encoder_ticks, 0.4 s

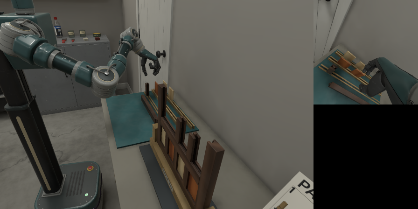R joints 62 19 -60 101 31 -97 51, 580 18 201, 1 -11 -99, 99 14 -1, 34, tips 15 22 125, 24 71 126, 6 71 126, -10 40 66, -22 39 59. Torso joints 746. Base. Camera 425 -944 571, 17 85 -51, 98 -19 1
2758,2270,1361,3199,2403,945,2624,34,15,22,125,24,71,126,6,71,126,-10,40,66,-22,39,59,746,0,0,2048

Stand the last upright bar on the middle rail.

2728,2146,1288,3086,2321,1003,2689,34,15,22,125,24,70,126,6,71,126,-10,40,66,-21,39,59,747,0,0,2048
